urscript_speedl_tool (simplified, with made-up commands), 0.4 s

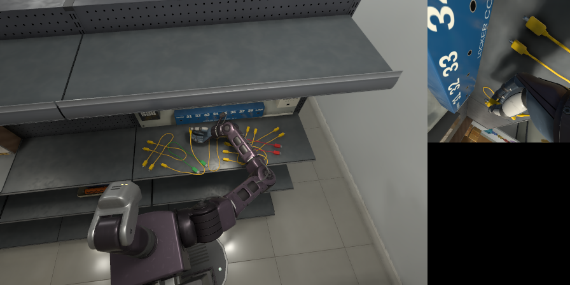R -112 869 569, -98 -12 16, -12 99 0, 9, tips 14 26 106, 19 48 107, 3 48 106, -10 44 102, -23 41 91. Base. Camera 2001, -1 87 50, 100 1 0

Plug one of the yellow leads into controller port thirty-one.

speedl(in_tool([0.070, 0.003, 0.016, 0.02, 0.01, -0.03]), a=5)
rq_move(255)
set_thumb([0.000, 0.000, 0.000])
set_index([0.000, 0.000, 0.000])
set_middle([0.000, 0.000, 0.000])
set_ring([0.000, 0.000, 0.000])
set_little([0.000, 0.000, 0.000])
set_base([0.000, 0.000, 0.000])
